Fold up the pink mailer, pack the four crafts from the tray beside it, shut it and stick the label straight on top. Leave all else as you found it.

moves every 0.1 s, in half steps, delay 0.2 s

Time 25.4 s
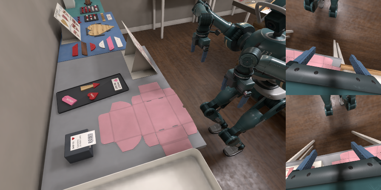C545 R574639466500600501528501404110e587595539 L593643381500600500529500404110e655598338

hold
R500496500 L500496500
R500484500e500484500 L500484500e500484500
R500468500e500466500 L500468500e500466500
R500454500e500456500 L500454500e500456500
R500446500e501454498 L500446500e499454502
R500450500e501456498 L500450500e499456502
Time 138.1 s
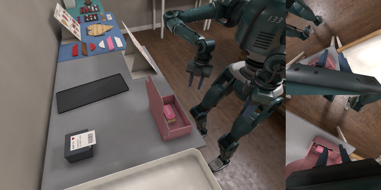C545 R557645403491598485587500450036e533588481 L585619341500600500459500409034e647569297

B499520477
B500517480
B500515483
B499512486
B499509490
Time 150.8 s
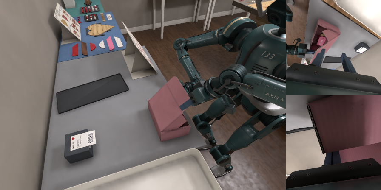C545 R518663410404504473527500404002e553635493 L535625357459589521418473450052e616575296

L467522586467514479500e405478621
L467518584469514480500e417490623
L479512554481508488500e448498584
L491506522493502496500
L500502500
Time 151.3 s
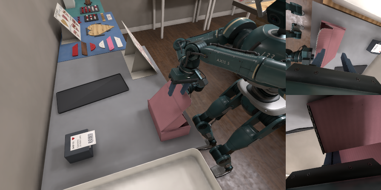C545 R518663410404504473527500404002e553635493 L527629378480598498406480471052e591567325

hold
L500500500
L510512501500502500500
L522528503500504500500
L526540504500504500500
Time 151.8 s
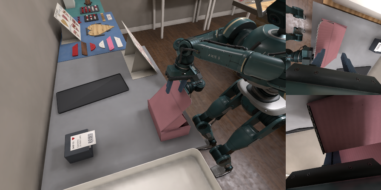C545 R518663410404504473527500404002e553635493 L527630381482598495406481472052e589567329

L522544505
L514550502
L504554499e491512501
L492554498
L483552495
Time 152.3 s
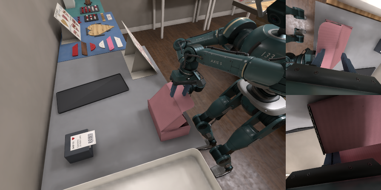C545 R518663410404503473527500404002e553636493 L532638382482598495405481475052e589570327

L471544491499500504500
L464538489498500508500
L469524490498500508500
hold
hold
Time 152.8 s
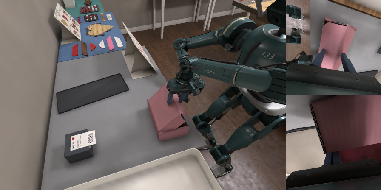C545 R517663410403504474526501403002e553636492 L528649381481598495405480475052e586575328

L496504499497500501478
hold
hold
hold
hold
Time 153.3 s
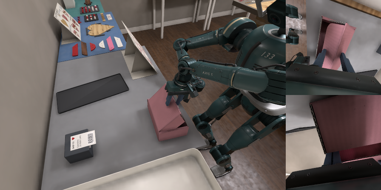C545 R517663410403504475525501403002e553636492 L526651381479598494405478476042e585575328

hold
hold
hold
R500502500499500497510
hold
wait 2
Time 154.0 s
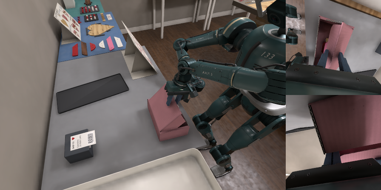C545 R517663410403504474526500403003e553636493 L526651380478597494406478476032e585575328

R508498502501500498510
R527498506
R550498514500500500507
R573496521e509518505
R569496534e510510516
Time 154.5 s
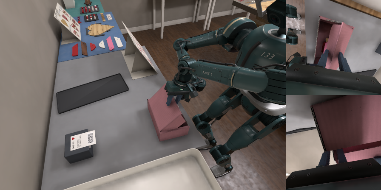C545 R520663411404505474526500403022e553636493 L526651380478597494406478476032e585575328

R529494555e514488548
R483490574e521464580 L503506499499498504500
R454486580e528450592 L510518501495498517500
R443484574504498499500e533440590 L518528503492498531500
R439484561515494498500e532436577 L520534504491498535500
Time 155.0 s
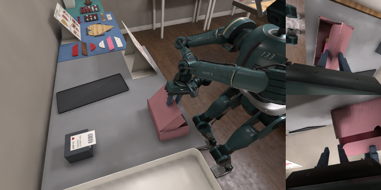C545 R530661422404505474526500403028e557635503 L526651380477597493406476475032e585575328

R440482544528490498500e529436561 L518536503490500532500
R446482525539486497500e525442548 L516538501490500532500
R455482511545484497500e518448531 L515538500490500532500
R461484503549482497500e510450516 L513538500490498532500
R465488499550482495500e505450510 L512532502495500522507e482514530
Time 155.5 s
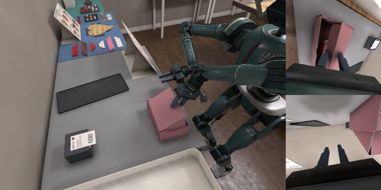C545 R515657437406512469533517407028e565619522 L530659381449585486418447479032e586570332

R465486497549482497500 L510518503504500495500
R468486496549482497500 L510506503508500473511
R470486497549482497500 L510500503509500463500
R470488497549482497500 L513502506511500459511
R470486497549482497500 L512500508512500462500
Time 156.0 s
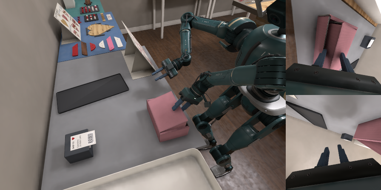C545 R506653436412530463548554431028e566606524 L533664382443580485422441479048e584571335

R469486499552482495500e489458482 L515504507511500464507
R469486499552482495500e488466479 L517518505510500468500
R468488501549482497500e486464472 L513530504508500475500
R469486499549482497500e484466470 L508536500505500485500
R468486501549482497500e484464466 L504532499502500492500
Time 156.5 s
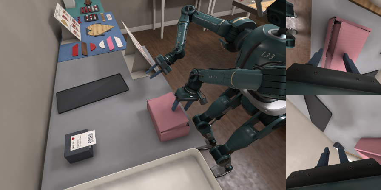C545 R497649436420549467558575470028e564595520 L537666383473596493407472475064e584575330

R468486501549482497500e482472465 L503520499
R475488500543484497500e485476468 L501494498
R487494500524492497500 L499454496
L493430483500500500488e525466481
L485440453501500496500e530476465
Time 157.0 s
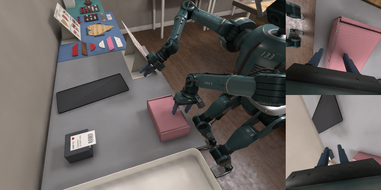C545 R489646436426563479562577514028e560587512 L539671383480598495405480475064e583579330

L478464428502500494482
L474480414502500494500
L473484412502500494487
L473484414502500494500e523510459
L478488428
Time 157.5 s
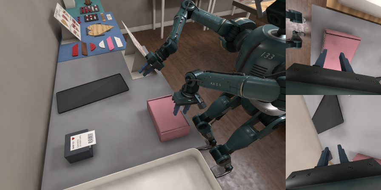C545 R489645436426564480562577517028e559586511 L534658370483599496405483474041e590575319

L490494459499500497500
hold
hold
hold
B502501500
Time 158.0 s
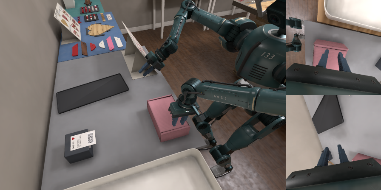C545 R489645436426564480562577517028e559586511 L530656355487599497404487474030e594577313

L498500499 B509504501
L498500499 B517508502
B518509503
B511505502
hold
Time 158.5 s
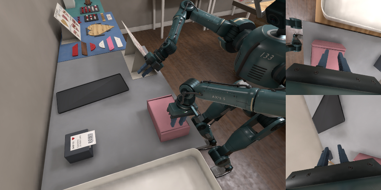C545 R486645433426564480562577517028e556586509 L527656353487599496404486474030e591577310

B500500500
B501501500
B503502500
B504502500
B504502501
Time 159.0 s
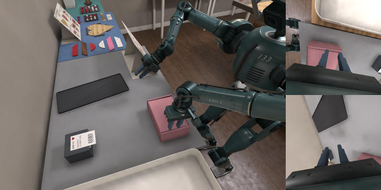C545 R483645430426564480562577517028e553586506 L525656350487599496404486474030e589577308

B505502501
B506503501
B507504501
B508504501
B508504501
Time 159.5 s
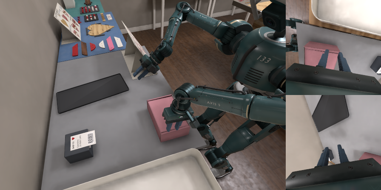C545 R481645428426564480562577517028e551586504 L523656348487599496405486474030e587577306

B508504501
B509504501
B509504501
B509505501
B510505501
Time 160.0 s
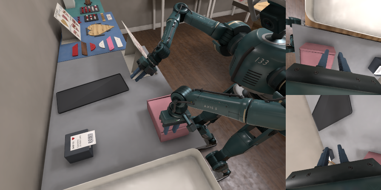C545 R477645424426564479562577517028e547586500 L519656344487599496405486473030e584577302

B510505501
B510504501
B510505502
B510505502
B509505501
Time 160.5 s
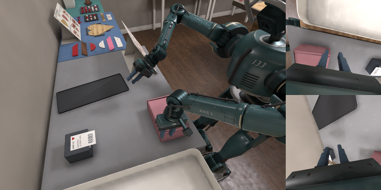C545 R472645420426564479562577518028e542586496 L515656340487599496405486473030e580577299

B509504501
B509504501
B509504501
B508504501
B508504501
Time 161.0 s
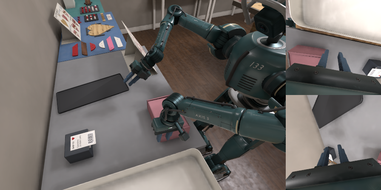C545 R468645415426564479562577518028e537586492 L511656336487599496405486472030e576577295

B507504501
B506503501
B506503501
B505502501
B504502500
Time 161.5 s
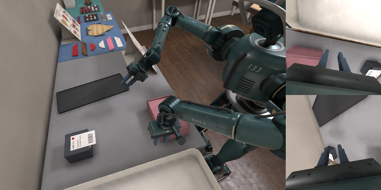C545 R465645412427564478562577518028e533586489 L508656332487599496405486472030e573577291

B504502500
hold
B502501501
hold
hold
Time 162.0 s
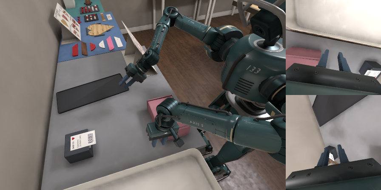C545 R463645410427564478562577518028e531586487 L506656331487599496405486472030e571577290

hold
hold
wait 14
R488508458497500510500
R475516419493500521500
R471522399492498525500
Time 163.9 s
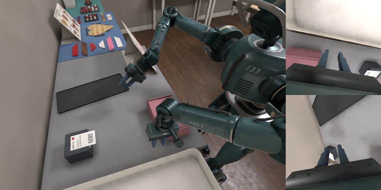C545 R462645409426564478561577518028e531586487 L506656330487599496405486472030e571577290

R473520399492498525500
R474518402492498525500e464542409
R473518399492498527500e470542407
R473520399492498527500
R472520401492498525500
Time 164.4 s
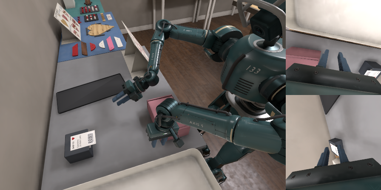C545 R455651383415545474543589513028e520595466 L506656330487599496405486472030e571577290

R472520403492498525500
R469524406493498523500e502558400
R459536424493500517500e510556409
R450542447495500511500
R462530473
